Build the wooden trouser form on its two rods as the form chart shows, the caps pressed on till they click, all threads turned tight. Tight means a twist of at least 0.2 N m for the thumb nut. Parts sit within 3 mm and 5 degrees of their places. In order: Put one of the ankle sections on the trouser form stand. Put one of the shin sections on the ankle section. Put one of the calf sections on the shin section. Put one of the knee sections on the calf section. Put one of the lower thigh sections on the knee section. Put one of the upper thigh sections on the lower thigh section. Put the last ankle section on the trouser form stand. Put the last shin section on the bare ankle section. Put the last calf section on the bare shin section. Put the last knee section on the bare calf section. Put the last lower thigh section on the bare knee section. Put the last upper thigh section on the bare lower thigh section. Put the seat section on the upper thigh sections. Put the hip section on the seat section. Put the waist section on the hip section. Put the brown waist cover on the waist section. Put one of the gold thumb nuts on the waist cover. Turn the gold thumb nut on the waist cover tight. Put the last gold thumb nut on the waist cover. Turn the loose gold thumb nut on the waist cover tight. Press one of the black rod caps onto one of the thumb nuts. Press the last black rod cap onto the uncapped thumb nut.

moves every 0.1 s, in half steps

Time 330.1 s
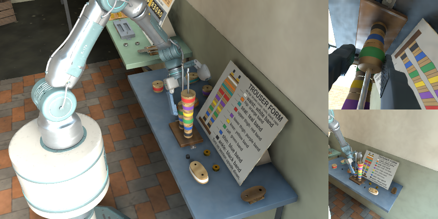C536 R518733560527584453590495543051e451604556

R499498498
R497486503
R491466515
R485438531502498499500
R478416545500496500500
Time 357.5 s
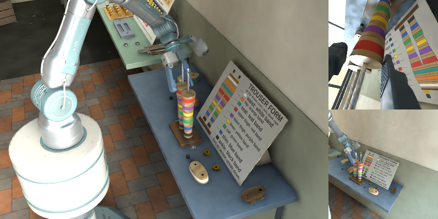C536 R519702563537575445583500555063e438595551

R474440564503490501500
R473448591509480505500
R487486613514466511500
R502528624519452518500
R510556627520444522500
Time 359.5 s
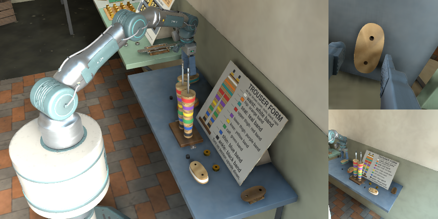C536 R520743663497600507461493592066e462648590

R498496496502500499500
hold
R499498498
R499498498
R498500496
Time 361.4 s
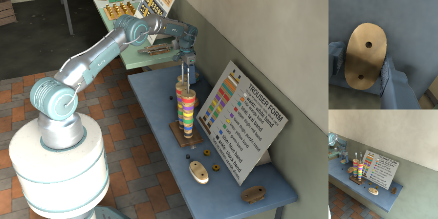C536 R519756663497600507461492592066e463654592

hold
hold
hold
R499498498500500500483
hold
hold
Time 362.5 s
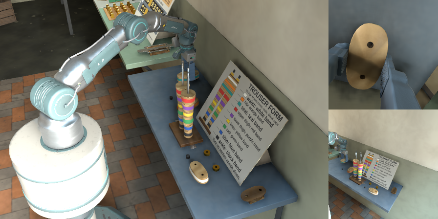C536 R519750663497600507461492592058e462650591

R499402459500520500500
R500400432500534500500
R500404412500546500500
R501408399500554500500
R500410397498554501500
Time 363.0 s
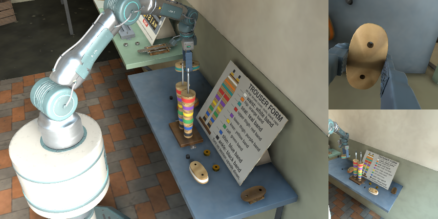C536 R520725645500600509494491599058e457623577

R502410396498554501500
R503410398498554501500
R502408396498556501500
R502408396498556501500
R502408396498554501500
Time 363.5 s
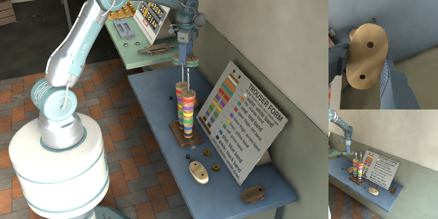C536 R521702619504600508543491590058e448603558

R502410396498554501500
R502410396498554501500
R502410396498554501500
R503410398498556501500
R502412396498554501500
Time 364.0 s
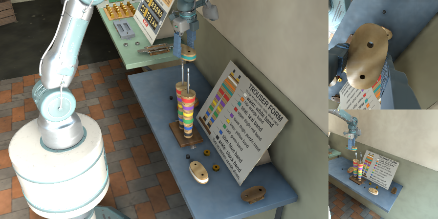C536 R521681595506600506577491563058e437591541

R501422394498548501500
R502438392498540501500
R503462394498526501500
R502484401498514501500
R500500412
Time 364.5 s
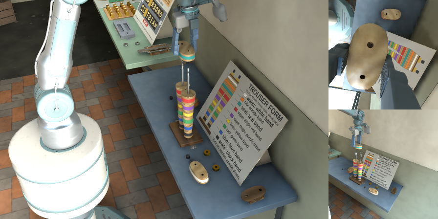C536 R522666567507600504594492533058e429586530

R501504429
R499502459
R498498486
R497498499
hold
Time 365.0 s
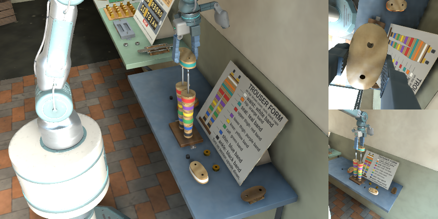C536 R522667555507600503595492532058e427585527

hold
hold
hold
R498498501
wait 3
R496502500
R494508501
R494512501
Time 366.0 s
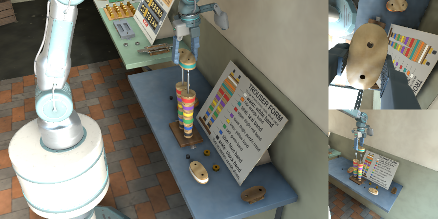C536 R522669556507600503595492532058e427585527

R496514502
R498516501
R497514499
R497508499
hold
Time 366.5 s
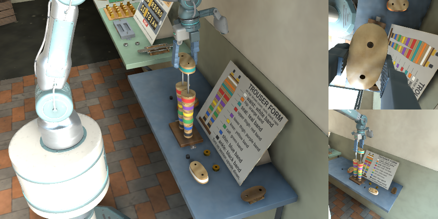C536 R522673556507600503595492532058e428585527

hold
R497516499
R498538501
R500562500
R500574500
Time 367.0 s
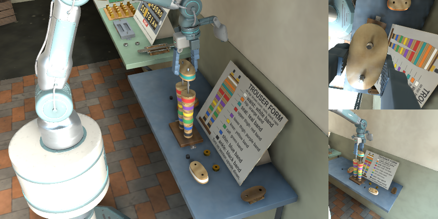C536 R522683556507600503595492532058e430586528

R497580499
R497570499500502500500
R497554499
R497534499
R498516501
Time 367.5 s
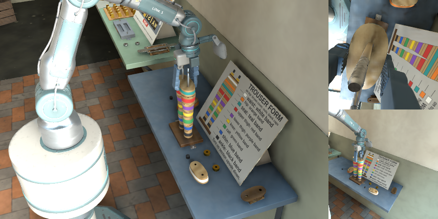C536 R522697556507600502595493531058e436589530

hold
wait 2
R497498499502500499510
R497498499502500499507
hold
hold
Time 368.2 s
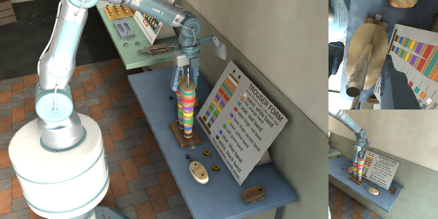C536 R522698556507600503595492531065e436589530

R498482501
R500456500
R500422500
R500394500
R499374503500498500500
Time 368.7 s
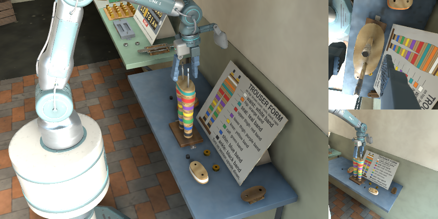C536 R522684556507600503595492531065e431587528

R497368503
R496380526500482500500
R493400562500458500500
R489444594500434500500
R486500611499416498500
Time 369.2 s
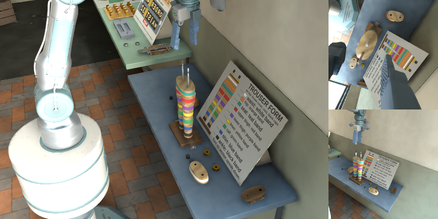C536 R522657564507600505586492550065e428586530

R486550607502410499500
R488586591502414499500
R489606573504424498500
R490616561504432500500
R490618552503438501500
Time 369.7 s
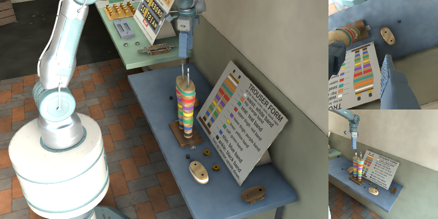C536 R519678590502600509524491597065e436590539

R492622547502442499500
R493624543502444499500
R492624541503446501500
R493624538503450501500
R493626534502452499500
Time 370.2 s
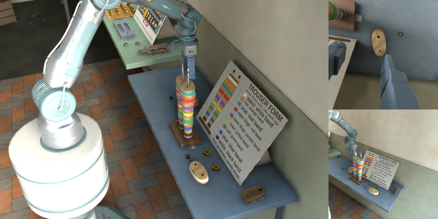C536 R517711601497599510474490596065e449600550

R492624532502454499500
R493620529502458499500
R494606522502470499500
R494586511502486499500
R496554502502496499500
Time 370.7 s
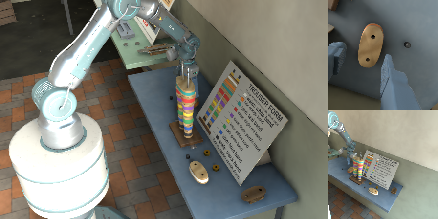C536 R516741608494599509446489583065e460614561

R497522499
hold
hold
hold
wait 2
R501496497
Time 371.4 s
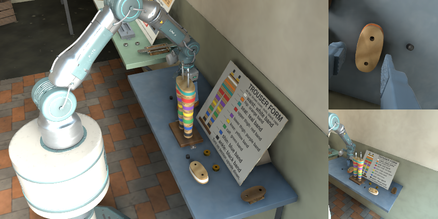C536 R516744608494599509446489583065e461615562

hold
hold
hold
R497516497
R495532498
R495544498
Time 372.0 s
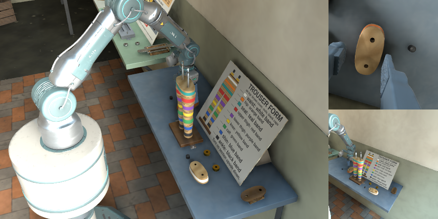C536 R516746608494599509446489583065e462617562

R497542499
R497534499
R497522499
R497510499
hold
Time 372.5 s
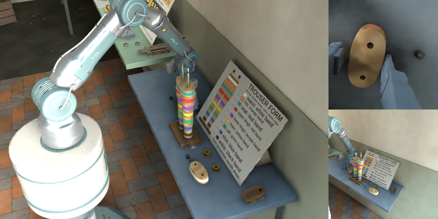C536 R515756608494599509446489583065e465621565

R499498498
hold
R499496498500498500481
hold
hold
R499498498
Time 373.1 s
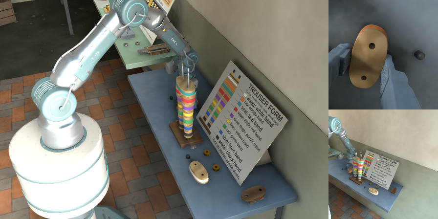C536 R515756608494599509445489583055e465621565

R499494498
R499470498
R499440498500502500500
R500410491499512498500
R503394481500526500500
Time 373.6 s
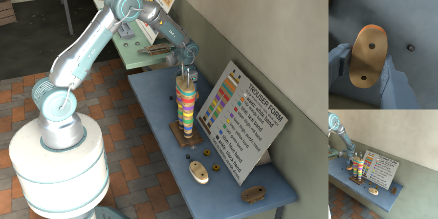C536 R515745608495599509448489585054e461615562

R505384467500546500500
R509380457500564500500
R509378452500572500500
R509376450501574502500
R508376453499576503500
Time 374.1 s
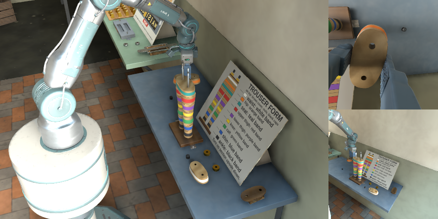C536 R518714597500599512501488599054e448599548

R507374456498578501500
R504374461498580501500
R503372462500584500500
R500372461500588500500
R499378454500588500500
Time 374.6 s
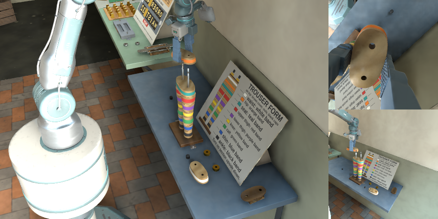C536 R519681587507599509569488571054e433589538

R503402433498580501500
R507432412498568501500
R508468400498542501500
R508494400497516499500
R508508413
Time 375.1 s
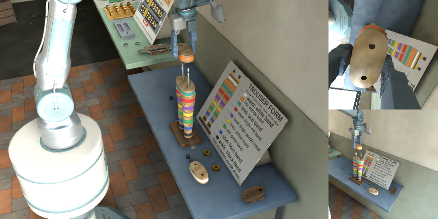C536 R521667562510599504595489530054e426585529

R505508432
R503504462
hold
hold
R498496501
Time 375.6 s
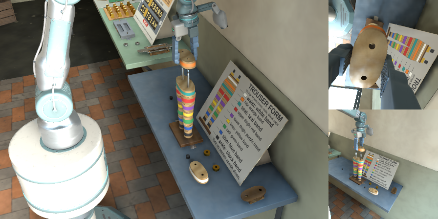C536 R522668556511599503595489531054e425585527

R497498499
R496506500
R496514500501498502500
R496520502
R498520501
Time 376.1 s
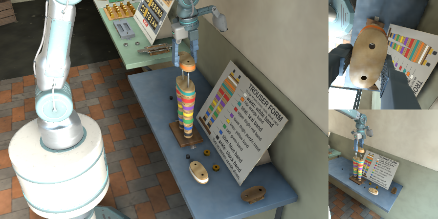C536 R522672556510599504594490531054e426585527

R497512499
hold
R497498499
hold
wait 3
R496496502
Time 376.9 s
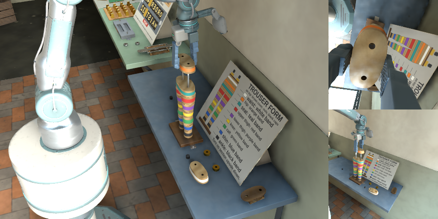C536 R522673556510599504594490531054e426585527

hold
hold
hold
R497520499
R497544499
R498566501
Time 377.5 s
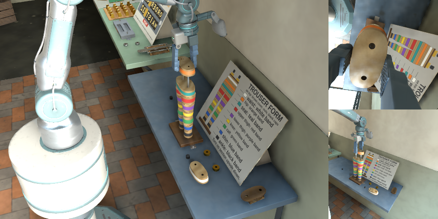C536 R521676556510599504594489532054e427585527

R498572501
R498562501
R497542499
R497518499
hold
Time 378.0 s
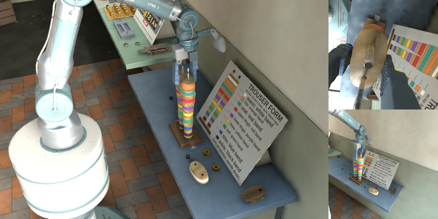C536 R521692556510599504594490531055e432587528

hold
R498498501500500500510
hold
hold
hold
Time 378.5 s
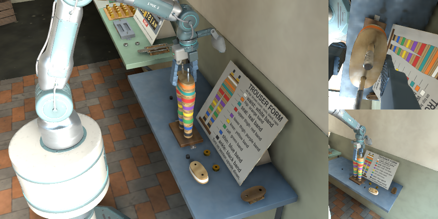C536 R521692556510599504594490531065e432587529

R497492499
R497472499
R500446500
R500414500
R500394496
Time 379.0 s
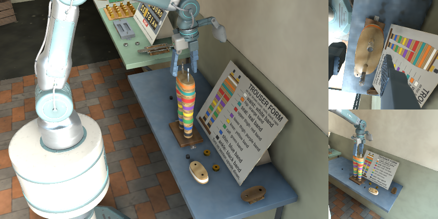C536 R522678556510599504594489531065e429586528

R502406479
R505438456500498500500
R510492428500496500500
R515538406500494500497
R517568401500494500500
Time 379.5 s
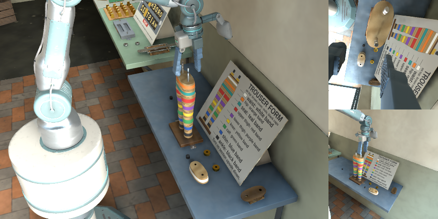C536 R525674539510599505593489535065e426585523

R516578408500494500500
R510588419
R508598429497496499500
R506604434
R505604437497498499500
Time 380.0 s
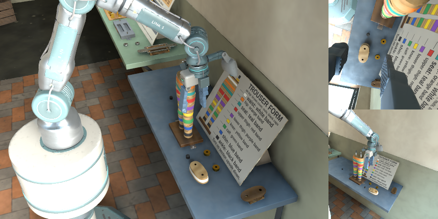C536 R528696521509599505592489538062e436588518

R506604438499498498500
R504606439
R502606440
R503606442497498499500
R503604448
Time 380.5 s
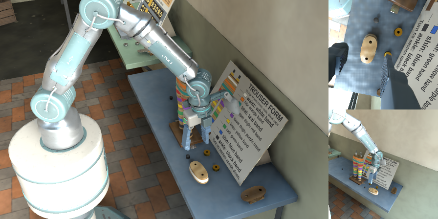C536 R529727503509599505591489540062e452596511

R504600459
R503584477
R501566493
R500534500
R498510501
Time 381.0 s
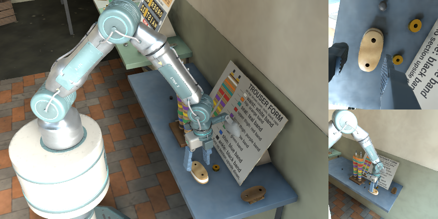C536 R530745498510599504591489540062e464606506

hold
hold
R498512501
R498528501
R501540502
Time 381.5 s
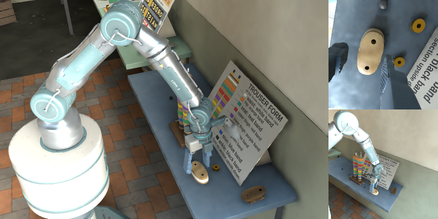C536 R530748498510599504591489540062e466608506

R501540502
R498532501
R498522501
hold
R498502501
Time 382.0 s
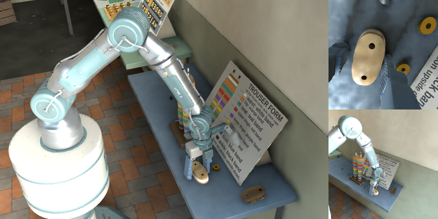C536 R531756498510599504591489540062e470612505

hold
hold
R498496501500500500480
hold
hold
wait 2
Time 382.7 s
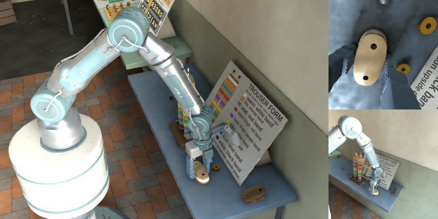C536 R531756498510599504591489540049e471612505

hold
R498482501
R498454501500500500490
R496422506
R493400514
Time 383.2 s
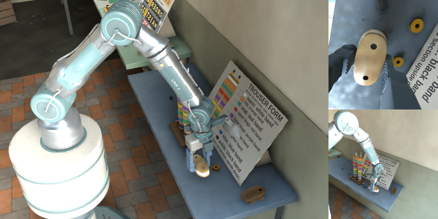C536 R530745499510599504591489540049e466607506

R492386527500502500500
R489378540
R482376548500502500500
R475376548501504502500
R472376545501504502500
